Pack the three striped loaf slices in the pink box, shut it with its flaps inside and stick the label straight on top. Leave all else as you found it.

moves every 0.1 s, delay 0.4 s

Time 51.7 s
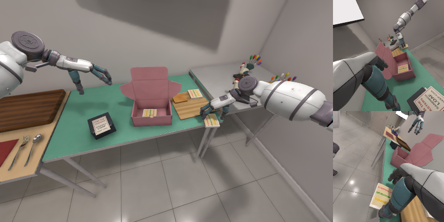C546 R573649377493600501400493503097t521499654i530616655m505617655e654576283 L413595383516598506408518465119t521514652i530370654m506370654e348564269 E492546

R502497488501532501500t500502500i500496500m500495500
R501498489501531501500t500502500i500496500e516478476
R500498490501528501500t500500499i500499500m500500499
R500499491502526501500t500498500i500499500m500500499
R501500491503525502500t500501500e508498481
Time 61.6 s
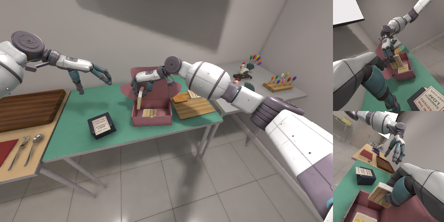C546 R464615392462593503408462508011t522541653i530572655m506574654e599588325 L413595383516598506408518465119t521514652i530370654m506370654e348564269 E492546

hold
R500505500
R499511500
R498522499
R497530499
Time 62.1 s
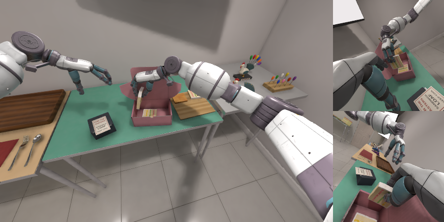C546 R464615392462592504408462509011t522541653i530572655m506574654e599588325 L413596383516598506408518465119t521514652i530370654m506370654e348564269 E492546

R497537499
R497537500
R502533500500500501500e498515493
R508526500501500502500e504512492
R516517502501500502500
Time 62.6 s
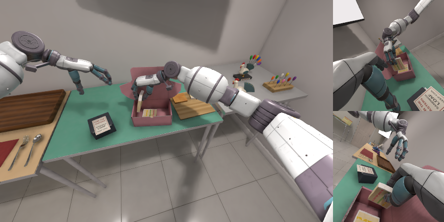C546 R463622392462593504408462509011t522541653i530572655m506574654e598592324 L413596383516598506408517465119t521514652i530370654m506370654e348564269 E492546

R519512501500500503500
R520508501500500503500
R520510500500500503500
R519511501501500503500
R517514501500500503500
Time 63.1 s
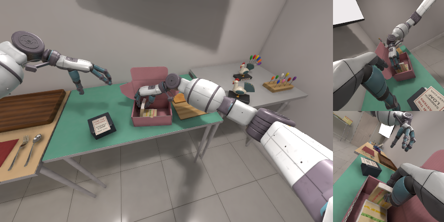C546 R465637392460592504409460508011t522541653i530572655m506574654e598600320 L413596383516598506408518465119t521514652i530370654m506370654e348564269 E492546

R515515501500500503500
R513515501
R510512501500500502500
R506508501
R502505500
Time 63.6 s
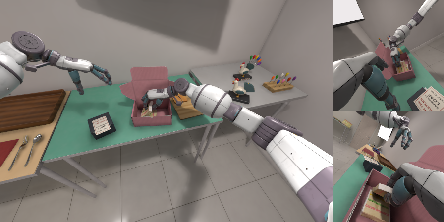C546 R475642393455589505411455508011t522541653i530571655m506574654e604605314 L413596383516598506408518465119t521514652i530370654m506370654e348564269 E492546

hold
hold
hold
R501500500500500499500
R501500500500500498500t500495501i500506501m500505501
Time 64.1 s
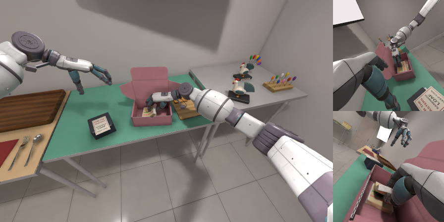C546 R479647393453588505412452508011t522541653i530571654m506574654e605609310 L413596383516598506408518465119t521514652i530370654m506370654e348564269 E492546

R502499500500500497500t500486501i500517501m500515501
R502499500500500496500t500480500i500522500m500517500e503489506
R504498500500500495500t500484499i500518499m500517499
R505497500500500494500t500490499
R506494499499500494500t500496500m500505500
R505487499499500494500t500499500
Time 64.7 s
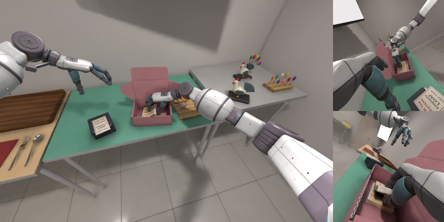C546 R479648393455589504411455508023t522536654i530579655m505580655e605608311 L413596383516598506408518465119t521514652i530370654m506370654e348564269 E492546

R503476497499501493500
R500464495500502493500
R500458493499503493500e511468512
R505460492499505493500e514468509
R521468493498511494500e526471499
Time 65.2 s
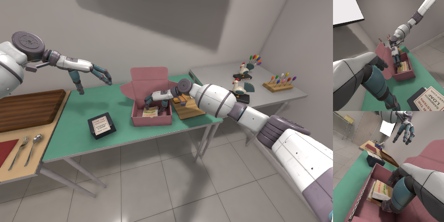C546 R482645393463593504407463509057t521519653i530596654m505596654e607602314 L413596383516598506408518465119t521514652i530370654m506370654e348564269 E492546

R538478493497517495500e538475486
R552491494496522496500e547480476
R557496495497524497500e547483472
R558502496496525497500e545486469
R557501497496525497500
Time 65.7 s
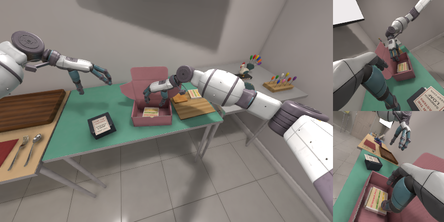C546 R486627390475597505405475517057t521519653i530597654m505597654e615587317 L413595383517598506408518465119t521514652i530370654m506370654e349564269 E492546

R557501497497526497500
R557502496497526496500
R558502496497525496500
R558500497497525497500
R558501497497525497500e525487472
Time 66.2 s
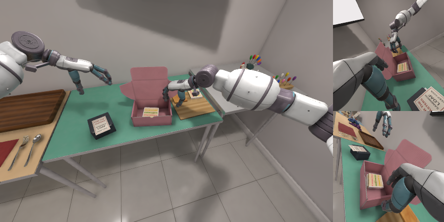C546 R513625387484598507419483555057t521519653i530597654m505597654e637578304 L413595383516598506408518465119t521514652i530370654m506370654e348564269 E492546

R557501497496525496500e522485476
R556501500496525496500e517486480
R553502506497524496500
R541503521498520497500
R525506536498514498500
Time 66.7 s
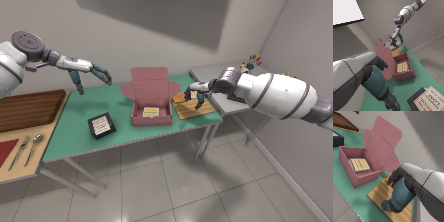C546 R542626385492599507450490586057t521519653i530597654m505597654e652573288 L413596383517598506408518465119t521514652i530370654m506370654e348564269 E492546

R507508546498507498500
R496507550
R490507550500500499500e473509533
R490505549e471508533
R490505548e470508532
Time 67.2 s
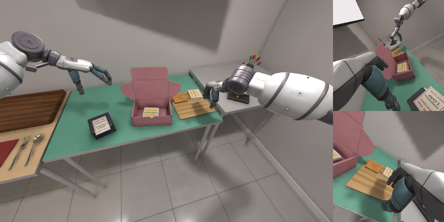C546 R566627392498600504484496599057t521519653i530597654m505597654e655570284 L413595383516598506408518465119t521514652i530370654m506370654e348564269 E492546

R490505549e468510531
R489506550e466508531
R489506550e464506531
R489507549e463505530
R490509546501500500500e462504529
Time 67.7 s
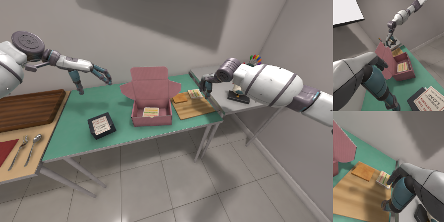C546 R563630416499600502486498599057t521519653i530597654m505597654e642575299 L413595383516598506408517465119t521514652i530370654m506370654e348564269 E492546

R491516536
R493523525
R496524512
R497518505
hold
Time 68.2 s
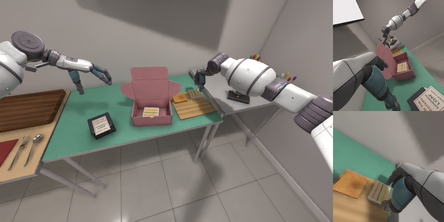C546 R560634439499600502486498599057t521519653i530597654m505597654e625578314 L413595383516598506408517465119t521514652i530370654m506370654e348564269 E492546

R499504499
hold
R500501500
hold
Rt500496500i500503500m500504500
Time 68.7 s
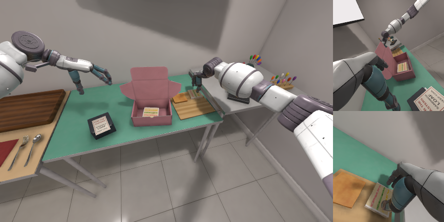C546 R558642446499600503486497599057t521519653i530597654m505597654e618582317 L413595383516598506408517465119t521514652i530370654m506370654e348564269 E492546

R499501500t500493500i500507500m500507500
R499504499t500490500i500510500m500510500
R499507499t500489500i500511500m500510500
R500508499t500489500i500511500m500511500
R499508500t500489500i500510500m500511500
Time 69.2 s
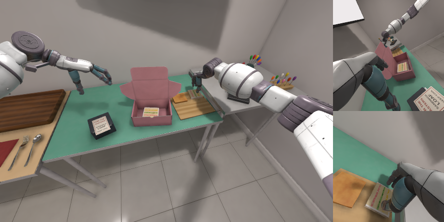C546 R558643446499600503486497599058t521519653i530597654m505597654e618582317 L413596383516598506408518465119t521514652i530370654m506370654e348564269 E492546

R499508499500499500500t500489500i500510500m500511500
R499509499t500489500i500509500m500510500
R500509499i500507500m501507500
R499510499t500496500i500504500
R499511499
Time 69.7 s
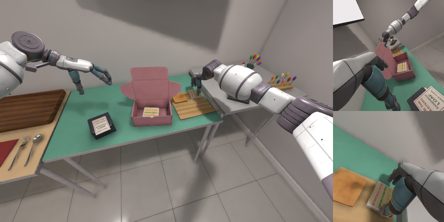C546 R558646446499600503486497599091t521502653i530614655m505614654e618583317 L413596383516598506408518465119t521514652i530370654m506370654e348564269 E492546

R499513500m500501500
R500512500
R500508500
R501504500
hold
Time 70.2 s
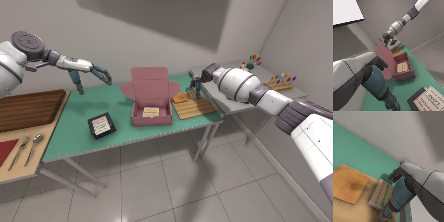C546 R557650445499600503485497599114t521491653i530625655m506624655e617585317 L413595383516598506408518465119t521514652i530370654m506370654e348564269 E492546

R500501500
hold
hold
Rt500502500i500498500m500498500
Rt500506500i500494500m500495500
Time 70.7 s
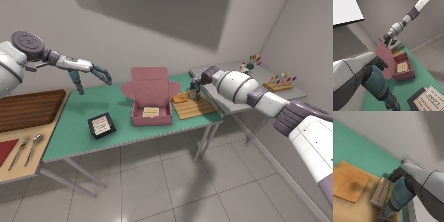C546 R557654445499600503485497599114t521491653i530625655m506625655e616587317 L413595383516598506408518465119t521514652i530370654m506370654e348564269 E492546

Rt500508500i500492500m500492500
Rt500506500i500495500m500490500
Rt500505500i500495500m500495500
Rt500501500i500499500m499500500
Rt500503500i500498500m499500500
Rm500499500
hold
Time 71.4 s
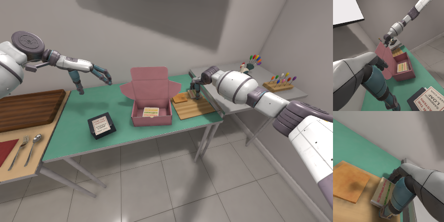C546 R557654445499600503485497599096t521499653i530617655m506615655e616587317 L413596383516598506408518465119t521514652i530370654m506370654e348564269 E492546

Rt500502500i500498500
Rm500499500
Rt500502500m500498500
R501500499i500498500
R501500496t500502500m500498500
R500500492t500502500i500498500
R499500485m500498500e512497493
R499500479
R500499474
R500501471
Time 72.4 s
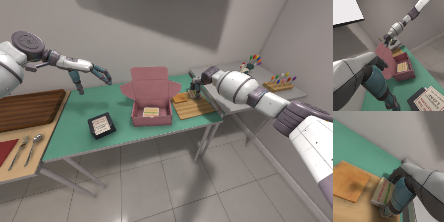C546 R557654445499600503485497599089t521504653i530613655m506614655e617587316 L413596383516598506408518465119t521514652i530370654m506370654e348564269 E492546

R500500471
R500500471499499500500
R500500472499492500500
R500500474499483500500
R500501476499476501500e520488488
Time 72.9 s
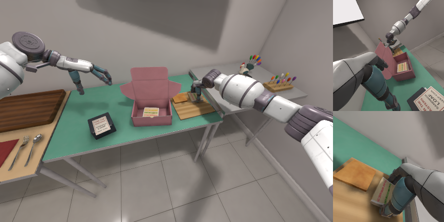C546 R557654434499600504485496599087t521505653i530612654m506612655e625587310 L413596383516598506408518465119t521514652i530370654m506370654e348564269 E492546

R500500479499471501500
R500500481499469501500
R500500481499469500500
R501499482500469500500
R500499481499469501500
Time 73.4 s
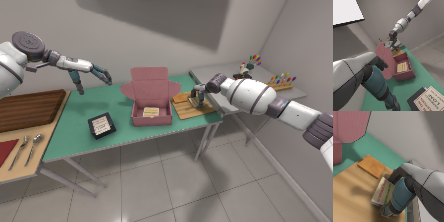C546 R557654421499600503466497594087t521505653i530612654m506612655e635585303 L413596383517598506408518465119t521514652i530370654m506370654e348564269 E492546

R500500481499469501500
R500500481499469501500
R499500482499469501500
R499500482499469500500
R499500482499468500500e489502510
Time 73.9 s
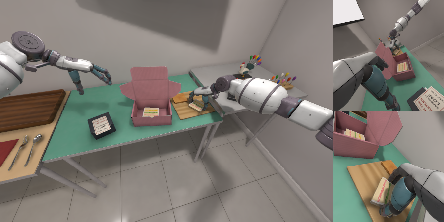C546 R557654411498600503423497564087t521505653i530612654m506612655e639582300 L413596383516598506408518465119t521514652i530370654m506370654e348564269 E492546

R500500481499469500500e490500510
R500499479499475501500e495500505
R500501475499482502500e501501498
R501503475499490505500
R501504477498496509500
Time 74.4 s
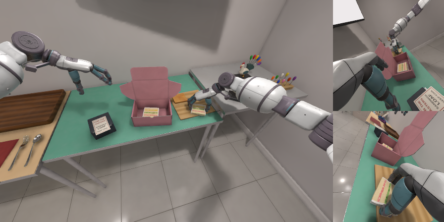C546 R557654401497600502401497516087t521505653i530612654m506612655e636585301 L413596383516598506408517465119t521514652i530370654m506370654e348564269 E492546

R502505479498499507500
R501503482
R498503484500500496500
R497504483501500492500
R497504481501500492500
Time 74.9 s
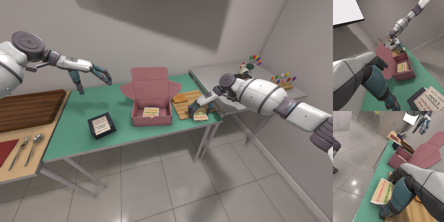C546 R556655389490600500401490489087t521505653i530612655m506612655e638587299 L413596383516598506408518465119t521514652i530370654m506370654e348564269 E492546

R499502480
R501500483
R501500489
R500501495
hold
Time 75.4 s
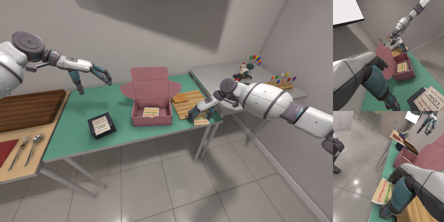C546 R556657380496600500401496489087t521505653i530612655m506612655e643585294 L413596383516598506408518465119t521514652i530370654m506370654e349564269 E492546

hold
R500500500500500499500
hold
hold
R500500500
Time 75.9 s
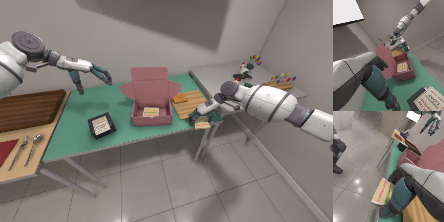C546 R556657375496600500401496489087t521505653i530612655m506612655e645585291 L413596383516598506408518465119t521514652i530370654m506370654e348564269 E492546

R500499500t500499500
R500497500500501501500t500496500i500504500m500504500
R500493499500503502500t500492500i500508500m500508500e506494497
R501489497500506502500t500492500i500508500m500508500
R501486496500507502500
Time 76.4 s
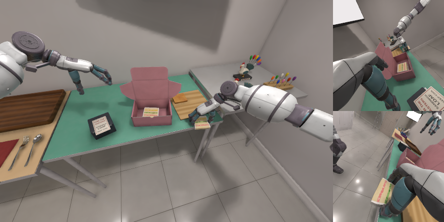C546 R556657375497600500401497489087t521505653i530612655m506612655e645585291 L413596383516598506408518465119t521514652i530370654m506370654e348564269 E492546

R500486496500507503500
R501488496500506502500
R500492497500505502500
R500495499
hold
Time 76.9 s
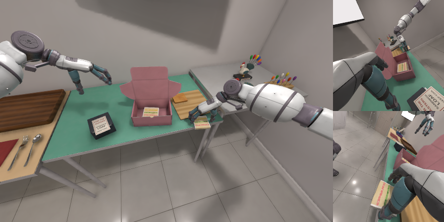C546 R556652374494600501400494497105t521495653i530620655m506620655e648581289 L413595383516598506408518465119t521514652i530370654m506370654e348564269 E492546

hold
hold
R500499499500505500500t500504500i500496500m500497500
R501499497500510500500t500507500i500493500m500493500
R502498493500519500500t500510500i500490500m500490500
R502498491500526501500t500510500i500490500m500489500
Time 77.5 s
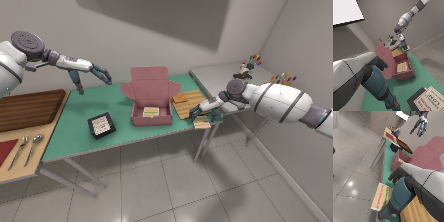C546 R556649373492600501400492502105t521495653i530621655m506621655e651580286 L413595383516598506408518465119t521514652i530370654m506370654e348564269 E492546

R502497489501530501500t500505500i500495500m500495500
R501498489501530501500t500504500i500495500m500495500
R501497489501530501500t500504500m500496500
R500498489501530501500t500504500i500497500e511496479
R500498490502529502500t500502500m500499500e508507477
